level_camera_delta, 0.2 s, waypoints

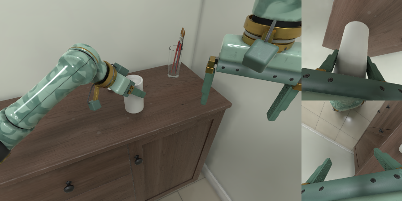R 165 213 237, 0 100 0, -93 0 36, 110. L -55 332 447, 51 71 49, -70 0 71, 65. Camera 473, 0 65 76, 100 0 0

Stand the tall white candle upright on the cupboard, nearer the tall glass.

R500500500500500500500 L587505545499499499492
